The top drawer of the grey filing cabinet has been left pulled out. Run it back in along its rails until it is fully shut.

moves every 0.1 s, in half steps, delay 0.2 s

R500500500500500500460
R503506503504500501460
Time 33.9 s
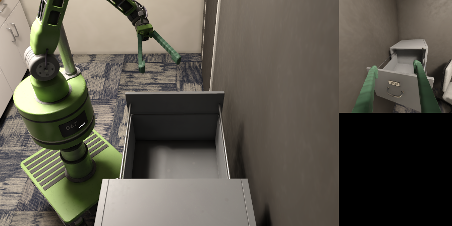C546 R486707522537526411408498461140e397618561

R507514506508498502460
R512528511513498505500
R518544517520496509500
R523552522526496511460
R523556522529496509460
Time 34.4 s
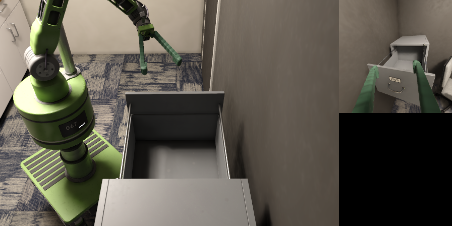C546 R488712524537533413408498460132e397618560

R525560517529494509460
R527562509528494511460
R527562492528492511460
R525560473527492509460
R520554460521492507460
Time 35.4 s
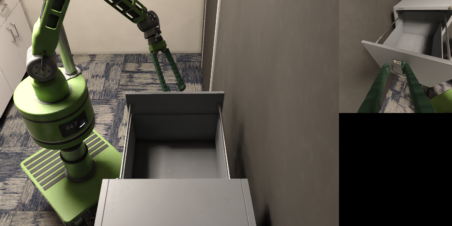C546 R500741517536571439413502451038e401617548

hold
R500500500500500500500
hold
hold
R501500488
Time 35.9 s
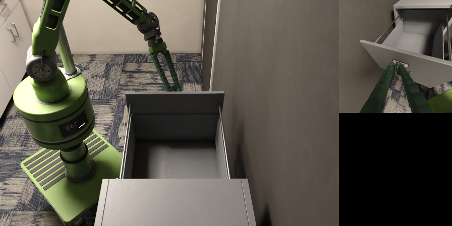C546 R500741517536571440413502451000e402617548

R501500473
R499500454
R501500438501502502500
R500500418
R500500395500502502500
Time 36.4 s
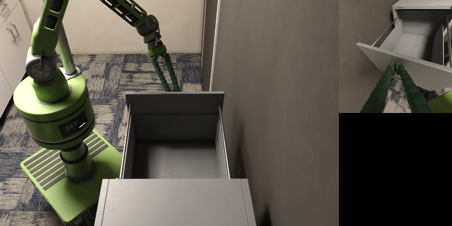C546 R500741511536572440413502451000e401617546

R499498388500502502500
R501498391
R500498395498502501500
R500500393
R499500390
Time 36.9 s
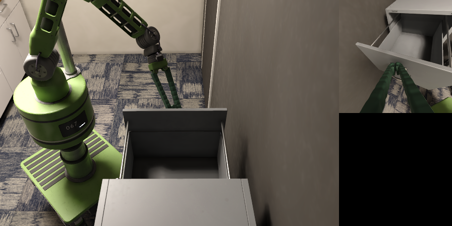C546 R500741484534573440412501452000e401616535

R498498392
R500498395
R500498395496502499500
R500500393
R500500393
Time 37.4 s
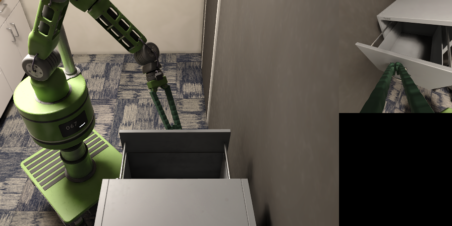C546 R500741455533573440412501452000e402617524

R500498393496500499500
R500498393
R500498395496500499500
R501498397494500499500
R501498407
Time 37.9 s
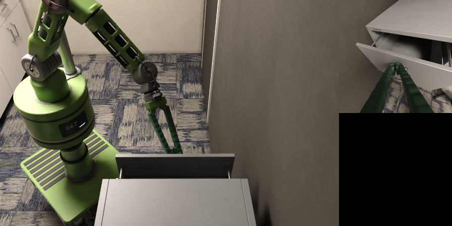C546 R500741427534571439412501452000e405621512

R501498422497500497500
R501498440
R501500455
R502500468498500500500
R502500476
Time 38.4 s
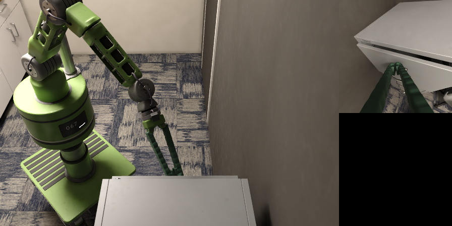C546 R500741405535569437412501452000e407626501

R501500486
R500498492499500498500
hold
hold
hold
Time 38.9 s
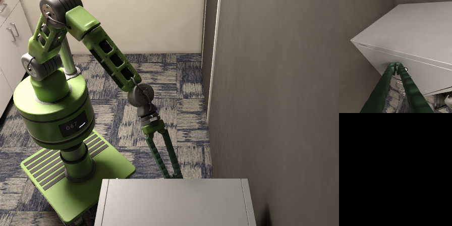C546 R500741400536568436412502452000e407628498

hold
R500500510500500502540
R500498523501498502540
R499494545501494502540
R495490561501492502540
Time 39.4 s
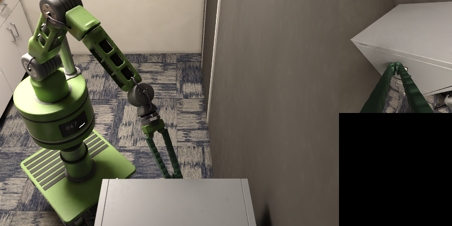C546 R500741402536568436413501452000e407627498

R491486570501492502540
R489480569501492502540
R485476568502492500540
R483472566502494500540
R483470560502494500540
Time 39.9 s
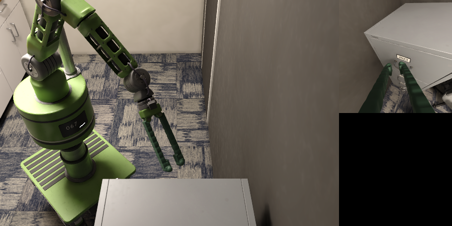C546 R498737419539569439416500445032e401621507

R485472552500494500540
R487476542500494500540
R488482532502496500540
R493488521502498500540
R497494512500498500540
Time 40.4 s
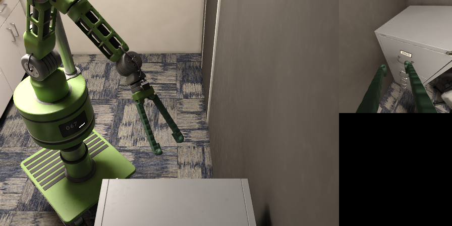C546 R494729433543569442419500441077e391614516

R499498506500498500540
R500500502500500500540
hold
hold
hold
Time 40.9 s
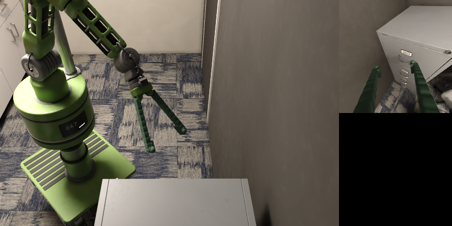C546 R493728436544569442420500440122e388612518

hold
hold
hold
hold
hold
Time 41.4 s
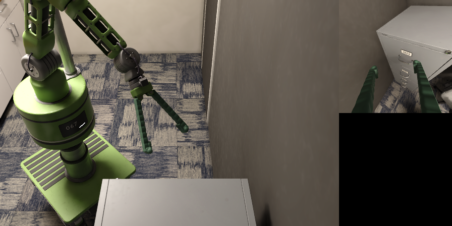C546 R493728436544569442420500440140e388612518

hold
hold
hold
hold
hold
